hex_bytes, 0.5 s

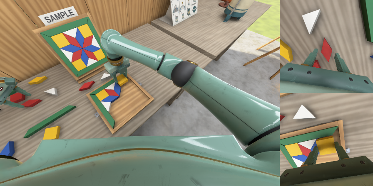R -107 421 329, -1 100 -1, 75 2 66, 53. L -593 434 198, 0 100 0, 3 0 -100, 56. Base. Camera 484, 0 88 48, 100 0 0

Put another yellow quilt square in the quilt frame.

7E180B8E18007FF81C9A77EE7FE91D8008008007DD800800800
